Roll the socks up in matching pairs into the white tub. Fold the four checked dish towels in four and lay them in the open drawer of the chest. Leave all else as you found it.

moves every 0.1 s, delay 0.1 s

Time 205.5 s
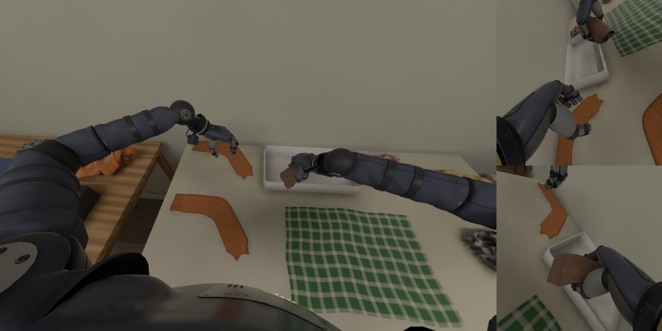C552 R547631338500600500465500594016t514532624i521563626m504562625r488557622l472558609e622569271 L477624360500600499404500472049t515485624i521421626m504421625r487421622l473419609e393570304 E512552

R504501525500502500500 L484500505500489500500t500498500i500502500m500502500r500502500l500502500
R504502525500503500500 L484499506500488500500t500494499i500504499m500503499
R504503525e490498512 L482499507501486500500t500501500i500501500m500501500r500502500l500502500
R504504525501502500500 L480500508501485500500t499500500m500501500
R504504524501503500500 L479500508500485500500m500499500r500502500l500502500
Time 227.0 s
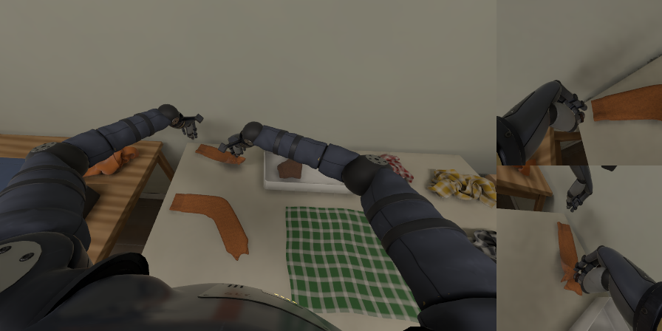C552 R489635367500600500448500585000t517549621i523559626m504551623r487551622l473552610e568577301 L436638400500600500495500400008t512465622i524444627m501441627r487443621l473442610e396574306 E512552

L505510504500509500500t501511501i500488501m500491500r500495500l499488500
L505512504500509500500t501504501i499490500m501496499r500493501l500493500
L505514505500509500500t501507500i499487499m502492499r500489501l501491500
L505515505500508500500t501502500i498494498m502497499r500493500l501497499
L505516505500507500500t501505500i499492498m501494499r500492500l500494499
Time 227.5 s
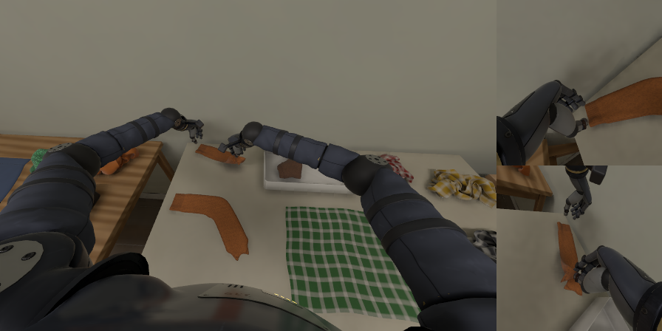C552 R489635367500600500448500585000t517549621i523559626m504551623r487551622l473552610e568577301 L438644402500600499479499402029t513476623i523432627m503431626r487433622l472430610e400576308 E512552

L504517504501506500500t501504501m500496500l500495500
L504518503501506500500t501504501i499495499m500495500r500495500l500494500
L503518502500505500500t501503501r500496500l500496500
L501517501500504500500
L501515501500503500500
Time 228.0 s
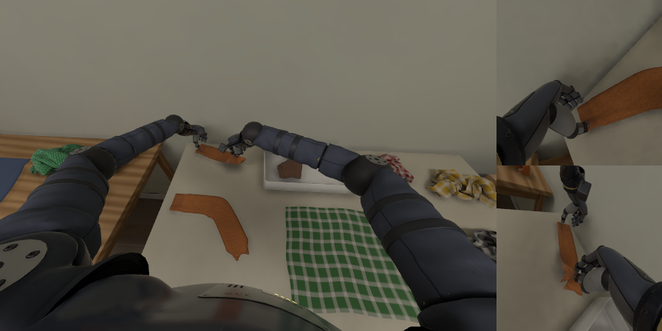C552 R489635367500600500448500585000t517549621i523559626m504551623r487551622l473552610e568577301 L440654404500600499469499405041t514481624i521425626m504425625r487425622l472423609e406581310 E512552

L500514500
L500513499
L500512499
L500510500
L500510500
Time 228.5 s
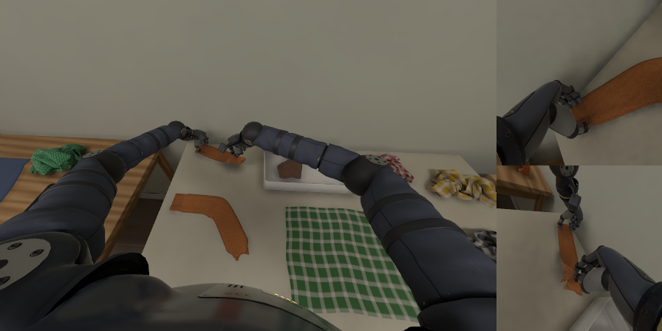C552 R489635367500600500448500585000t517549621i523559626m504551623r487551622l473552610e568577301 L440661404500600499467499406042t515482625i521425626m504425625r487424622l472422609e409585310 E512552

L500507500
L500503500
hold
hold
L500501500
L500502500
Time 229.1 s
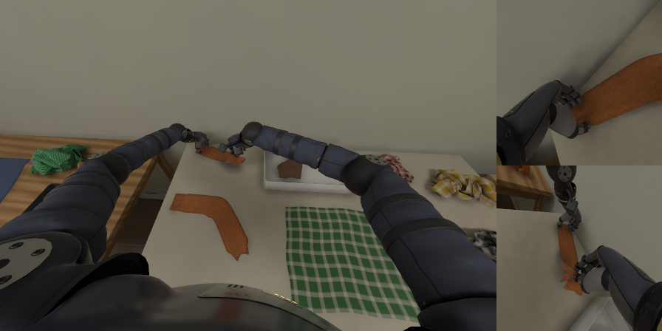C552 R489635367500600500448500585000t517549621i523559626m504551623r487551622l473552610e568577301 L440664404500600499467499406042t515482625i521425626m504425625r487424622l472422609e411586311 E512552

L501503500
L500504499
L500504499m501499500
Li500499500
Lt500498500i500501500m500501500r500502500l500502500
L500504499t501495499i500502500r500507500l500506500
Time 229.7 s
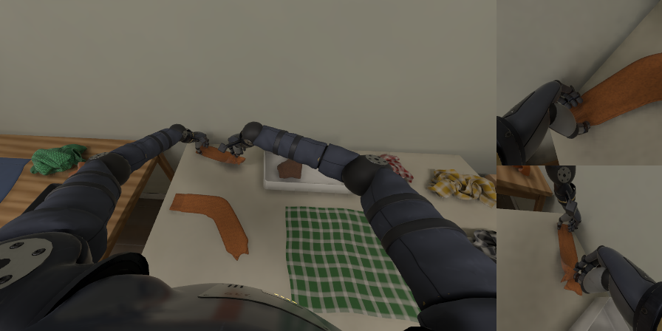C552 R489635367500600500448500585000t517549621i523559626m504551623r487551622l473552610e568577301 L440664404500600500467500406041t515482625i521426625m504425625r487424622l472422609e411587311 E512552

Lt501489499i500505500m500502500r500506500
L500505499t501485497i500507499m500503499
Lt502479495i500512498m500506499r500502500l500503500
Lt501482495i500512498m500507499r500503500l500503500
Lt501486496i500510498m500507499r500504500l500504500
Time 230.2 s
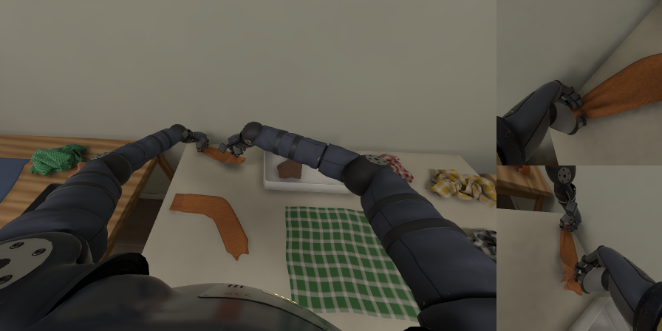C552 R489635367500600500448500585000t517549621i523559626m504551623r487551622l473552610e568577301 L440665405500600500467500406015t516462621i521435624m504430624r487431622l472429609e412587311 E512552

Lt500496499i500505499m500505500r500505500l500505500
Lt500501501i500502500r500505500l500505500
L499504498t499504502i500501500m500501501r500504500l500504500
Lt499506503i500500501r500503500l500503500
L499505499t499506502i500499501r500503500l500503500
